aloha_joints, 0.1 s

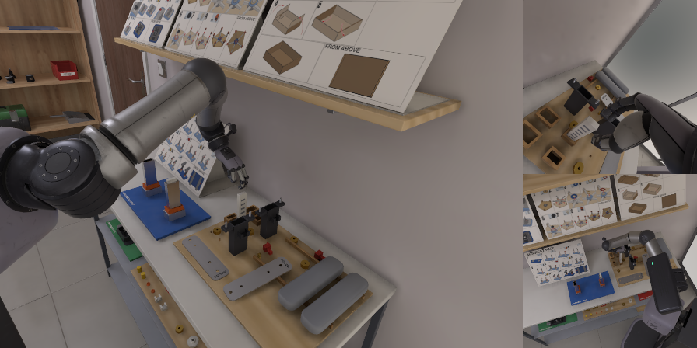R joints 124 31 23 84 110 84 -17, 490 -329 194, 11 -9 -99, -66 -75 0, 34, tips 12 15 105, 20 63 105, 5 62 105, -8 34 55. Torso joints 819. Base. Camera -299 -484 655, 88 9 -47, 13 -99 5
[2.169, 0.545, 0.393, 1.472, 1.916, 1.471, -0.298, 0.43, 0.012, 0.015, 0.105, 0.020, 0.063, 0.105, 0.005, 0.062, 0.105, -0.008, 0.034, 0.055, 0.819, 0.000, 0.000, 0.000]

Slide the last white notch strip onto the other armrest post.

[2.143, 0.564, 0.375, 1.457, 1.892, 1.443, -0.309, 0.43, 0.012, 0.015, 0.105, 0.019, 0.063, 0.106, 0.005, 0.062, 0.105, -0.008, 0.034, 0.055, 0.819, 0.000, 0.000, 0.000]
